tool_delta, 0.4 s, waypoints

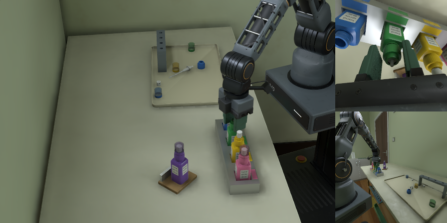R 165 978 1295, 0 100 0, 53 0 -85, 37. Base. Camera 1082, -2 58 81, 100 3 0

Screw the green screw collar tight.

R500500500500500500484 B500500500
